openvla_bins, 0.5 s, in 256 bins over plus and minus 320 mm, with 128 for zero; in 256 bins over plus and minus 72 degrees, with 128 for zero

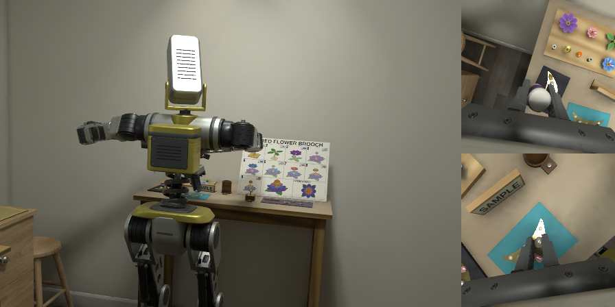R -153 162 2076, 18 91 38, 73 14 -66, 15. L -365 31 2184, -2 86 51, 99 7 -9, 30. Base. Camera 492, 5 -99 -14

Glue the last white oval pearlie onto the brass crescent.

128 133 129 128 136 129 24 128 128 128 128 128 128 64 128 128 128
